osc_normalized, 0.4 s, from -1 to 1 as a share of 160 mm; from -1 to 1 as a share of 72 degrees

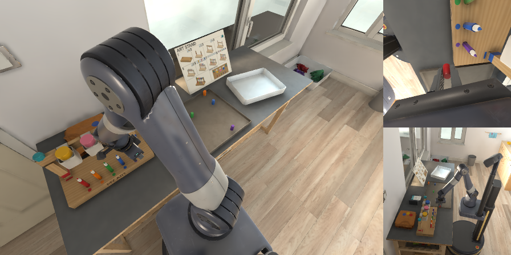R 401 137 151, 7 -19 -98, 95 31 0, 17. Base. Camera 4 116 784, 51 -31 -80, -52 -86 0

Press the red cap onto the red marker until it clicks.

[0.035, 0.701, 0.128, 0.001, 0.013, 0.256, 0.84, 0.000, 0.000, 0.000]
